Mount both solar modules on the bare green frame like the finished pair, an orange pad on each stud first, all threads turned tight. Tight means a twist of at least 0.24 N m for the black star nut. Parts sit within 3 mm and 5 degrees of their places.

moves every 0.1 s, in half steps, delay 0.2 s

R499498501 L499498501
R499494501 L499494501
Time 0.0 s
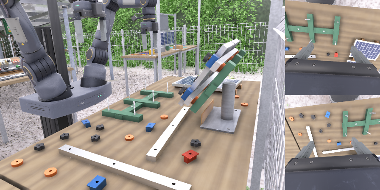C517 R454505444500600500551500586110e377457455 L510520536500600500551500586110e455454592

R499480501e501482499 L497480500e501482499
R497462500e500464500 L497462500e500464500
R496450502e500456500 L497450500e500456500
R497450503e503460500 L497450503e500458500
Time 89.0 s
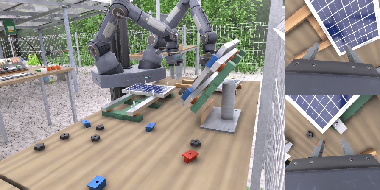C517 R543565532505599486466515593050e474469521 L593572551500600500534500406080e575453600

R627498488493452493500 L596496581500458500500
R624500488493454493500 L593494579501458499500
R607512492494460492500 L585494574501462499500
R587526493494466492500 L576498568501466499500
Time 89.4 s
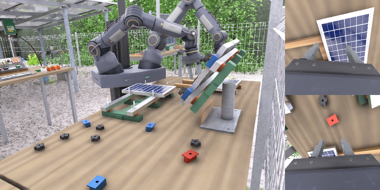C517 R571565530513598484436520574050e490481526 L615571569499600500562500421080e579454608

R548536495497482494500 L552508547500476500500
R517540496498494496500e514538502 L534514531499484499500
R500526497e503520494 L515510513
R497510500e501512496 L502504504501498499500
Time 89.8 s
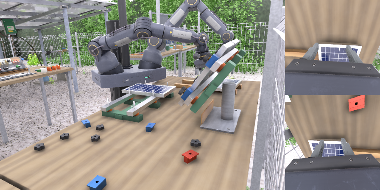C517 R590571529520597485421525557050e501495533 L632572584499600500580501440080e583458612

Re503506500
hold
hold
hold
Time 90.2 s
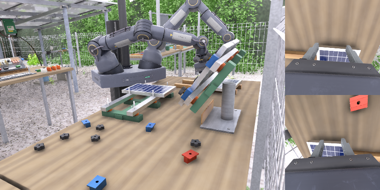C517 R590574529521597485422526556050e501498532 L633573585500600501581500442080e584459612

L497498500
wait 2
R496520499 L497520503
R497542497500498500500 L497542503499500499500
R499544499 L497544503
R499530501 L497530500
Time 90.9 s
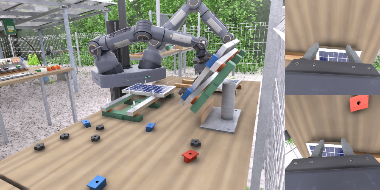C517 R589577529521597485421526556050e501498531 L633577585500600501581500442080e585460612

R497518503 L497518500
R496510502 L497510500
R500506506 L494504497
R505502510 L491500492
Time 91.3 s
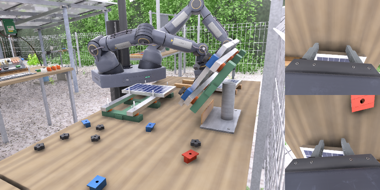C517 R590584529521597485421526556050e503502532 L633583585500600500581500442080e588464610

R505498512 L489498488
R505496512 L488498489
R505496512 L488496489
R507496517 L485496487499500501500
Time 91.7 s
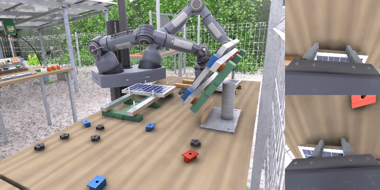C517 R591585530521597485421526556050e504503533 L632584584501600500581500442080e588464609

R501492523 L480494490
R492490530 L470492497
R477490541 L455492508
R462490552 L441494517
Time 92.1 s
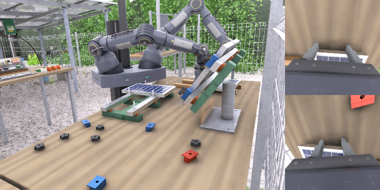C517 R590584531520597484421525555051e504503534 L631584584501600501581500442080e588464609

R453492558 L432496525
R453492558e485466492 L433496526
R460492553 L442496520
R470494545 L450498514
